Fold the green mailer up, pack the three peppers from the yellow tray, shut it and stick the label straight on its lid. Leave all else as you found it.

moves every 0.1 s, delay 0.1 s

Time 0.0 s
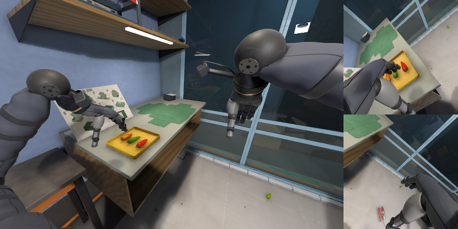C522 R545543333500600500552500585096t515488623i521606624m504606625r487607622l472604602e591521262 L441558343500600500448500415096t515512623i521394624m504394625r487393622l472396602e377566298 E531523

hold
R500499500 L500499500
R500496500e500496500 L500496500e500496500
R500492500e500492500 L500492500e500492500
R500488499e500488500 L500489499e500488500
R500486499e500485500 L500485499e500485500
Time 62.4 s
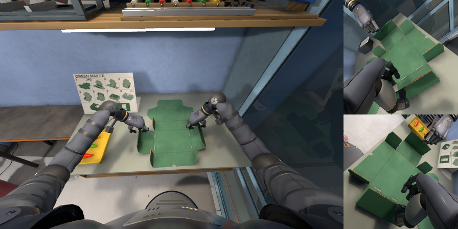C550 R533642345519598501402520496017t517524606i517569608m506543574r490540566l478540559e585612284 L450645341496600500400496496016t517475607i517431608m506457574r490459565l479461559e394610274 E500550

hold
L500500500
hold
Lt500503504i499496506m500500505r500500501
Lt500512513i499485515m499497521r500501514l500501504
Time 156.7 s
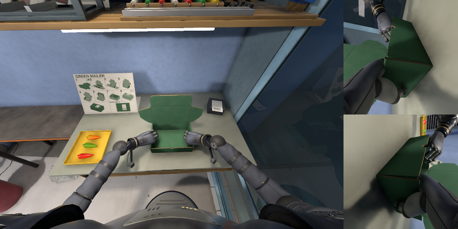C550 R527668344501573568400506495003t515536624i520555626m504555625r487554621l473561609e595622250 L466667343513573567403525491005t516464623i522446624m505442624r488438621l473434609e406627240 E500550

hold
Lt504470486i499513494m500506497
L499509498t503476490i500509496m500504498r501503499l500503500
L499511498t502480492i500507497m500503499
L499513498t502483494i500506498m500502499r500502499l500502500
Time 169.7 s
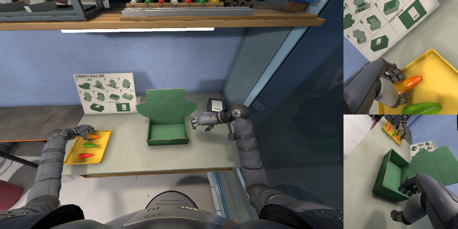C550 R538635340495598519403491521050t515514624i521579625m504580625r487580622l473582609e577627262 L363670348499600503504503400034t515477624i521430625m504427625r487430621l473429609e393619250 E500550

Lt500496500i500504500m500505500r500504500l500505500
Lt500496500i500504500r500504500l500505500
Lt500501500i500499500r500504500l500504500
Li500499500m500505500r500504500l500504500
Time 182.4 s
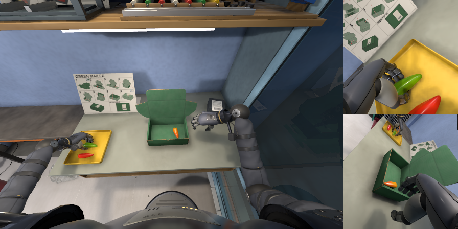C550 R538635340495598519403491521050t515514624i521579625m504580625r487580622l473582609e578627262 L364671334500600500487500401034t515479624i521428625m504431625r487430621l473427609e378606235 E500550

Lt500496500i500505500m500505500r500505500l499505500
Lt500501500i500506500m499500500r500505500l500505500
Li500506500m500499500r500505500l500505500
Li500506500r500505500l500505500
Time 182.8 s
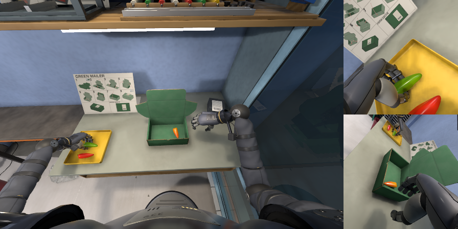C550 R538635340495598519403491521050t515514624i521579625m504580625r487580622l473582609e578627262 L364671334500600501487501401029t515478624i521434626m504434626r487438621l473434609e378606235 E500550

Li500507500r500505500l500505500
Lt500499500i500508499r500505500l500505500
L500503498t500497500i500504499m500501500r500501500l500503500
Lt501492499i500504498m500502499l500501500
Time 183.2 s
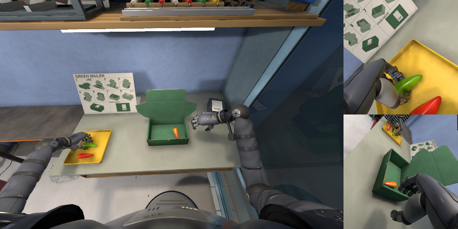C550 R538635340495598519403491521050t515514624i521579625m504580625r487580622l473582609e578627262 L364671334500600501487501401028t515479624i521438626m504434626r487443622l473439609e378606235 E500550

Lt501487498i500505498m500503499
L500501498t501486497i500507498m500503499
L500494499t501488498
L501484499t501488498i499510497m500504499r501502500l500501500
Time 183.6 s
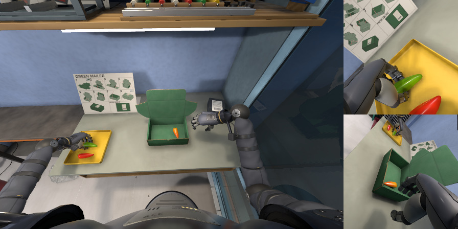C550 R538635340495598519403491521050t515514624i521579625m504580625r487580622l473582609e578627262 L364671333500600500487500401024t515475624i521437626m504435625r487442622l473440609e378606235 E500550

L504469496t501489498
L507463493r501503499
L506474495
hold
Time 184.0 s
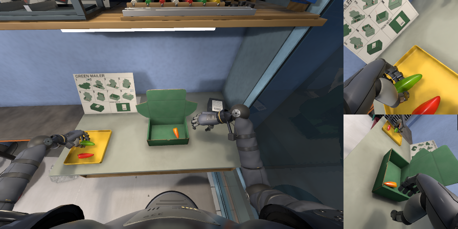C550 R538635340495598519403491521050t515514624i521579625m504580625r487580622l473582609e578627261 L366661332500600500487500401024t515476624i521438626m504436625r488443622l473441609e375602231 E500550

L500500500
hold
hold
hold
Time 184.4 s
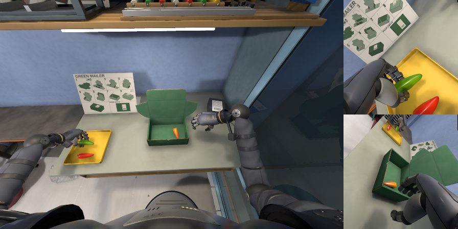C550 R538635340495598519403491521050t515514624i521579625m504580625r487580622l473582609e578627261 L366658331500600500487500401023t515476624i521438626m504436625r488443622l473441609e375601230 E500550

L521493503500505500500
L542488507500511500500
L551486509500515500500
L551486509500515500500
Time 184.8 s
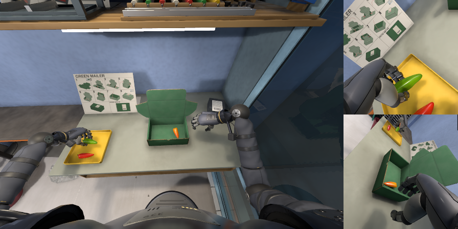C550 R538635340495598519403491521050t515514624i521579625m504580625r487580622l473582609e578627262 L375656333500600500479500402023t515476624i521438626m504436625r488443622l473441609e375601231 E500550

L551486508500514500500
L551486508500514500500
L550486508500515499500
L550486509500515499500
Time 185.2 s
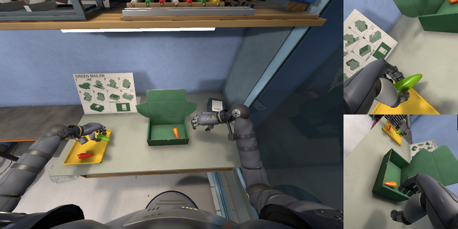C550 R538635340495598519403491521050t515514624i521579625m504580625r487580622l473582609e578627262 L399649337499600500456500410023t515476624i521438626m504436625r488443622l473441609e375602239 E500550

L550486509500514500500
L551486509500514500500t499488498r500501500e513512526
L551489508500514499500
L551491508500515499500
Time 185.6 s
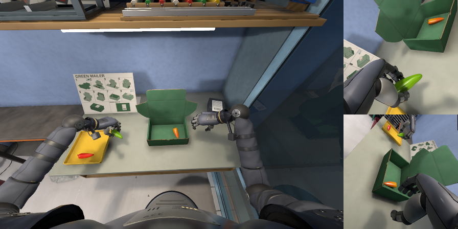C550 R538635340495598519403491521050t515514624i521579625m504580625r487580622l473582609e578627261 L421644340500600500438500422024t515476625i521438626m504436625r488443622l473441609e380606251 E500550

L552494508500515500500
L552497509500514500500
L552499509500514499500
L552500508500514499500t501488497i500508498r500502499
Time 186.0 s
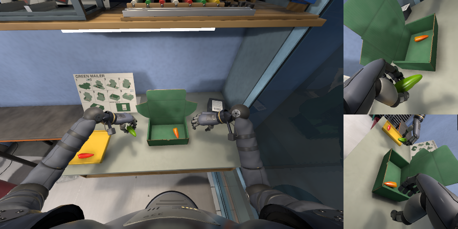C550 R538635340495598519403491521050t515514624i521579625m504580625r487580622l473582609e578627261 L443642344499600500422499437024t514476625i521438626m504436625r488443622l473441609e389611264 E500550

L552500508500515499500
L552500508500515500500
L552499509501514500500
L552500509501514500500
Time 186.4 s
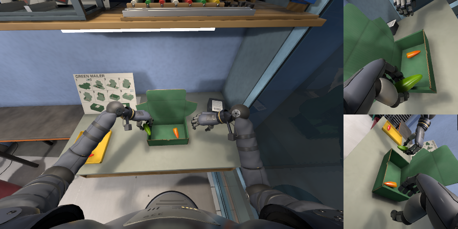C550 R538635340495598519403491521050t515514624i521579625m504580625r487580622l473582609e578627261 L466642348499600500410499456023t515476624i521438626m504436625r487443622l473441609e403613278 E500550

L552503509500514499500
L548509510500513499500
L536523512500510500500
L523537514500507500500
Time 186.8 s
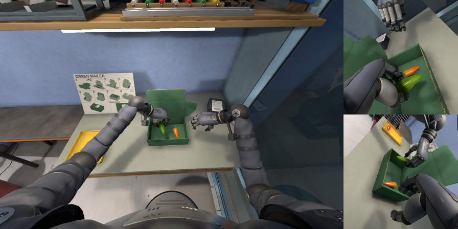C550 R538635340495598519403491521050t515514624i521579625m504580625r487580622l473582609e578627261 L487645352500600500403500474023t515476624i521438626m504436625r487443622l473441609e418613288 E500550

L510547514
L502548512
L498540507
L499528502
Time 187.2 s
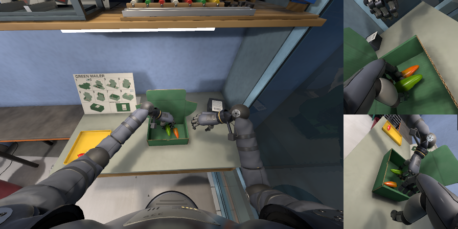C550 R538635340495598519403491521050t515514624i521579625m504580625r487580622l473582609e578627261 L491664357500600499402499479023t515476624i521438626m504436625r487443622l473441609e425615289 E500550

L499519500
L500513499
L500507500
hold
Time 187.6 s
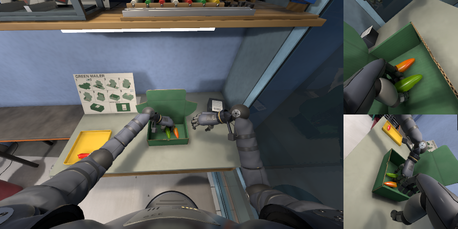C550 R538635340495598519403491521050t515514624i521579625m504580625r487580622l473582609e578627261 L491671358500600500402500478023t515476624i521438626m504436625r487443622l473441609e427616288 E500550

L499500500
hold
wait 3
Lt500494499i500504499m500502499r500501500
Lt500499500i500501500m500501500r500501500
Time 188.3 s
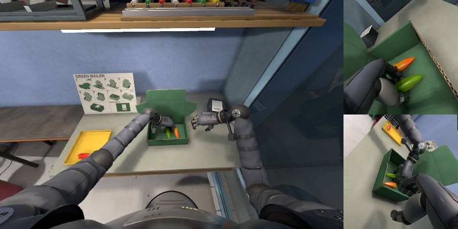C550 R538635340495598519403491521050t515514624i521579625m504580625r487580622l473582609e578627261 L491672358500600500402500478024t515476624i521438626m504436625r487443622l473441609e427616288 E500550

Lt500501500i500498500m500498500r500498500l500498500
Lt500502500i500497500m500497500r500497500l500497500
Lt500503500i500496500m500496500r500495500l500495500
Lt500507499i500488499m500492500r500488500l500491500
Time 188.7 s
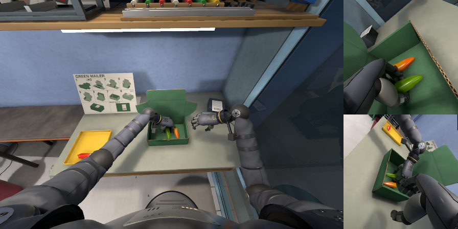C550 R538635340495598519403491521050t515514624i521579625m504580625r487580622l473582609e578627261 L491672358500600500402500478029t515479625i521436626m504433625r487440622l473438609e427616288 E500550

Lt500509500i499481499m500489500r500483500l500484501
Lt500504500i499485499m500491500l500487500
Li500495500r500491500l500489499
Li500502500
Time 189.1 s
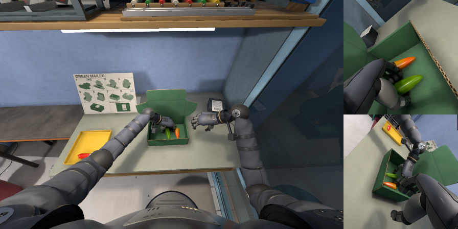C550 R538635340495598519403491521050t515514624i521579625m504580625r487580622l473582609e578627261 L491672358500600500402500478050t514486624i521418625m504423625r487424622l473423610e427616288 E500550

L500492500
L500478500
L500464498t500501500m500499500r500499500l500499500
L501455492
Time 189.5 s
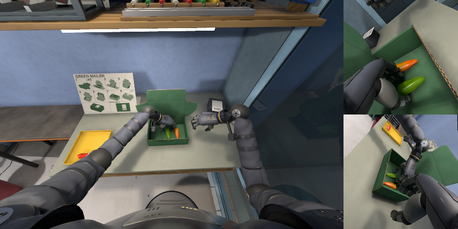C550 R538635340495598519403491521050t515514624i521579625m504580625r487580622l473582609e578627261 L491663357500600500402500478049t515485624i521421625m504422625r487421622l473419609e424615289 E500550

L497453487500499500500m500499500
L491454484500497500500
L480463484500494500500
L466477484499489500500e471504480
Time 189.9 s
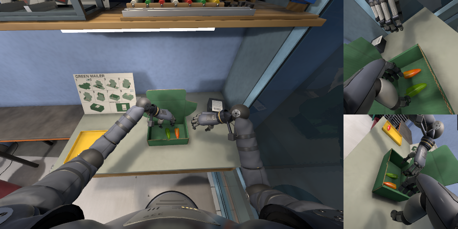C550 R538635340495598519403491521050t515514624i521579625m504580625r487580622l473582609e578627261 L487644351500600501404500474050t515486624i521421625m504421625r487421622l473418609e415613287 E500550

L456490484499486500500
L452497484499485500500
L451499485500485500500
L451500486500484500500
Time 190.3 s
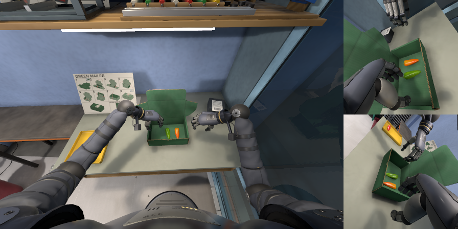C550 R538635340495598519403491521050t515514624i521579625m504580625r487580622l473582609e578627262 L467641345500600500412500453050t515486624i521421625m504421625r487421622l473418609e401615274 E500550

L451501486500484500500
L452501485499485500500
L452500485499485500500
L451500486500484500500
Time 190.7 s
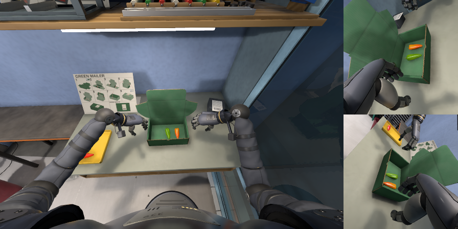C550 R538635340495598519403491521050t515514624i521579625m504580625r487580622l473582609e578627262 L446641338500600500425500434050t515486624i521421625m504421625r487421622l473418609e387611258 E500550

L451501486500484501500t501497500i500501500m500501500r500502500l500502500e477487463
L452502486500485501500t501492499i500503500m500502500e480486464
L452503486500485500500t500498500i500501500m500501500l500502500e482484465
L451504487499485500500t500495500i500503500m500502500e484484466
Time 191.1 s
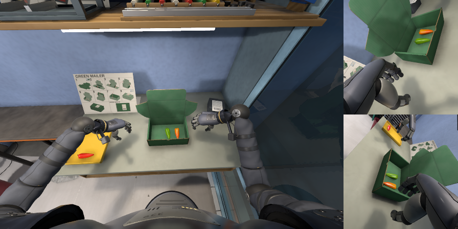C550 R538635340495598519403491521050t515514624i521579625m504580625r487580622l473582609e578627262 L428642333500600501440501420044t515481624i521423625m504422625r487422622l473420609e379607246 E500550

L451505487499485500500t500502500i501500500m500501500e488485468
L451505487500485501500t500502500e492487469
L451506487500485501500i500499500
L452506487500485500500
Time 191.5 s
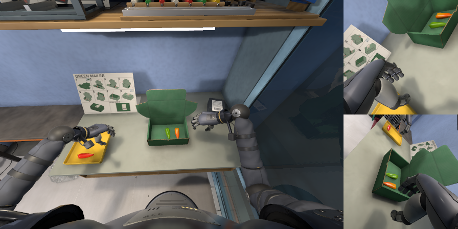C550 R538635340495598519403491521050t515514624i521579625m504580625r487580622l473582609e578627262 L404644327500600500462500407044t515483624i521423625m504423625r487422622l473420609e373599228 E500550

L452506488500485500500
L451506488499485501500
L451505488499485501500
L452505487500485501500
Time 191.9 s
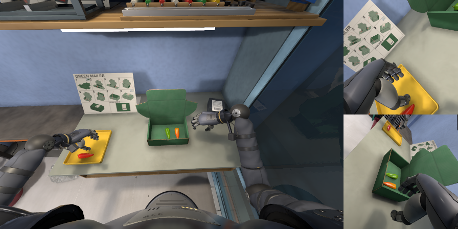C550 R538635340495598519403491521050t515514624i521579625m504580625r487580622l473582609e578627262 L383646322500600500484500401045t515483624i521423625m504423625r487423622l473420609e374597219 E500550

L452506487500485500500
L451506487500485500500
L462504490500488501500
L482502495
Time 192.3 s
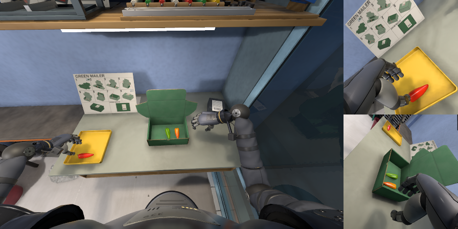C550 R538635340495598519403491521050t515514624i521579625m504580625r487580622l473582609e578627262 L364649317501600500505500400045t515483624i521423625m504423625r487423622l473420609e376598214 E500550

hold
hold
hold
hold
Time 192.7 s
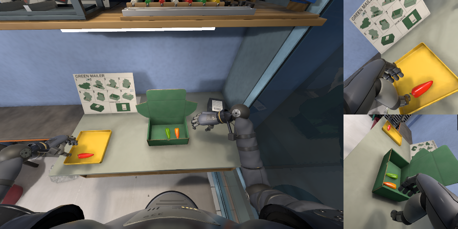C550 R538635340495598519403491521050t515514624i521579625m504580625r487580622l473582609e578627262 L362649316500600500506500400045t515483624i521423625m504423625r487423622l473420609e376597214 E500550

L500512500
L500525500
L501530499
L501529499
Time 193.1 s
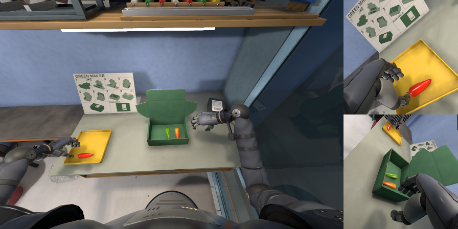C550 R538635340495598519403491521050t515514624i521579625m504580625r487580622l473582609e578627262 L362655316500600500505500400045t515483624i521423625m504423625r487423622l473420609e377599215 E500550

L500531499
L500532499
L500526500
L500518500
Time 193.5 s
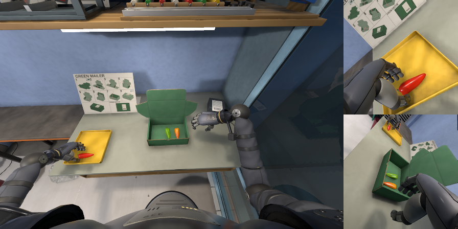C550 R538635340495598519403491521050t515514624i521579625m504580625r487580622l473582609e578627262 L363669316500600500505500400045t515483624i521423625m504423625r487423622l473420609e380604216 E500550

L500508500
hold
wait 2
Lt500495500i500505500m500505500r500506500l500506500
hold
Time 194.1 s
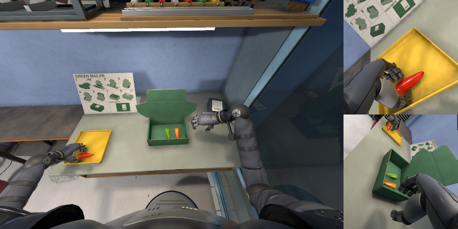C550 R538635340495598519403491521050t515514624i521579625m504580625r487580622l473582609e578627262 L362671316500600500505500400045t515483624i521423625m504424625r487423622l473421609e381605217 E500550

Lm500505500r500506500l500506500
Lt500496500i500505500m500505500r500506500l500505500
Lt500496500m500505500r500506500l500505500
Lt500496500i500505500m500505500r500506500l500505500
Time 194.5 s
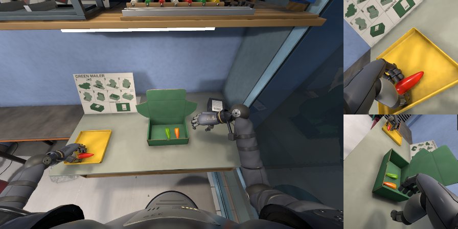C550 R538635340495598519403491521050t515514624i521579625m504580625r487580622l473582609e578627262 L362671316500600500505500400034t515479624i521429625m504431625r487431622l473429609e381605217 E500550

Lt500495500i500505500m500505500r500506500l500505500
Lt500495500i500505500m500505500r500506500l500505500
Lt500494500i500505500m500505500r500506500l500505500
Lt500498500i500501500m500501500r500502500l500504500
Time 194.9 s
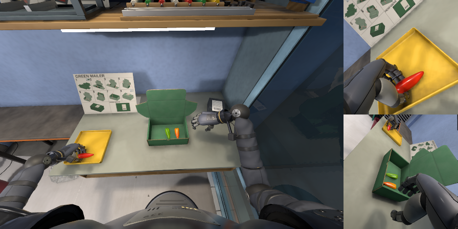C550 R538635340495598519403491521050t515514624i521579625m504580625r487580622l473582609e578627262 L362671316500600500505500400027t515477625i521434626m504436626r487439622l473435609e381605217 E500550

Lt500493498i500502499m500501499
Lt501489497i500504498m500502498
Lt501487497i500506499
Li500506499m500504499
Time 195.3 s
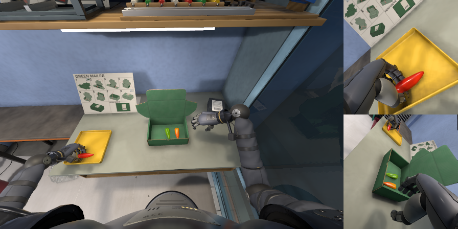C550 R538635340495598519403491521050t515514624i521579625m504580625r487580622l473582609e578627262 L362671316500600500505500400024t515475624i521435625m504436625r487440622l473438609e381605217 E500550

L500497499r500501500
L500489499
L502476498i499507498
L506464495
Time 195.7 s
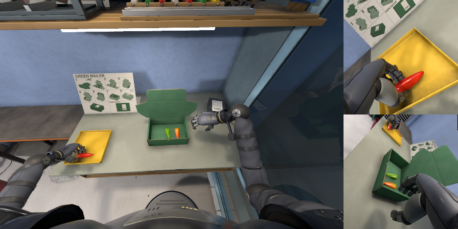C550 R538635340495598519403491521050t515514624i521579625m504580625r487580622l473582609e578627262 L363668316500600500506500400023t515474624i521435626m504436626r487441622l473438609e380603215 E500550

L507468494
L505483496
hold
hold
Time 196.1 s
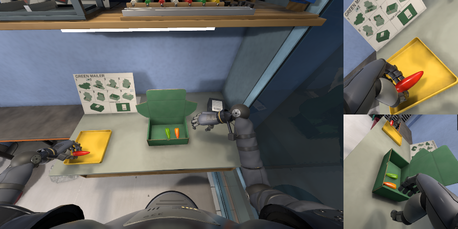C550 R538635340495598519403491521050t515514624i521579625m504580625r487580622l473582609e578627262 L365658314500600500506500400023t515474624i521435625m504436626r487441622l473438609e379600212 E500550

hold
hold
L520494506500505500500
L539489512500511500500
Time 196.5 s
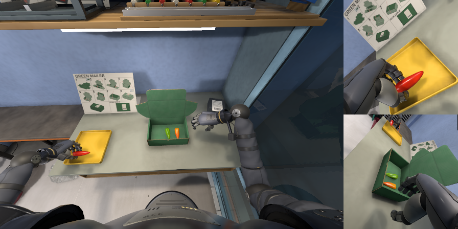C550 R538635340495598519403491521050t515514624i521579625m504580625r487580622l473582609e578627262 L365658314500600500506500400023t515474624i521435625m504436626r487441622l473438609e379600212 E500550

L547488515500513500500
L547488514500513500500
L547487514500513500500
L547487514500513499500
